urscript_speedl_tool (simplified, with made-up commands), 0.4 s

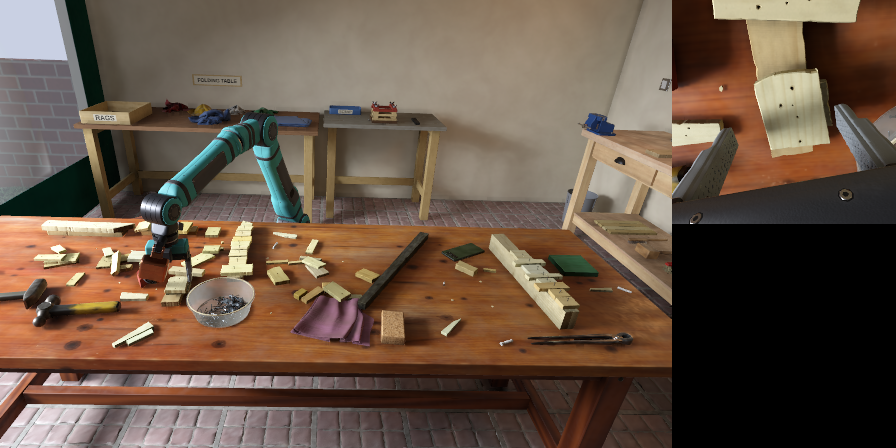R -464 711 1065, 0 100 -1, 99 0 16, 88. Base. Camera 1543, 2 44 90, 100 -4 0

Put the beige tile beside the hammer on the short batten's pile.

speedl(in_tool([-0.031, -0.200, -0.016, -0.01, 0.01, 0.22]), a=5)
rq_move(16)
set_base([0.000, 0.000, 0.000])
